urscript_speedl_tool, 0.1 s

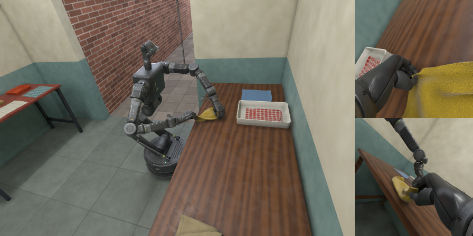R 10 929 1279, 61 71 37, 63 -71 32, 0, tips 19 47 122, 20 59 127, 4 51 123, -12 48 122, -28 51 109. L 207 971 1307, -3 100 4, -50 -5 87, 3, tips 16 -43 120, 21 -60 124, 4 -63 124, -12 -62 121, -27 -64 109. Base. Camera 986, -8 58 81, 99 13 0

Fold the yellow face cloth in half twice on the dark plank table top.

speedl(in_tool([0.000, 0.000, 0.000, 0.00, 0.00, 0.00]), a=5) # right
rq_move(255) # right
set_thumb([0.000, 0.000, 0.000]) # right
set_index([0.000, 0.000, 0.000]) # right
set_middle([0.000, 0.000, 0.000]) # right
set_ring([0.000, 0.000, 0.000]) # right
set_little([0.000, 0.000, 0.000]) # right
speedl(in_tool([0.000, 0.000, 0.000, 0.00, 0.00, 0.00]), a=5) # left
rq_move(255) # left
set_thumb([-0.001, -0.018, -0.010]) # left
set_index([-0.008, 0.013, -0.004]) # left
set_middle([0.000, 0.000, 0.000]) # left
set_ring([0.000, 0.000, 0.000]) # left
set_little([0.000, 0.000, 0.000]) # left
set_base([0.000, 0.000, 0.00])
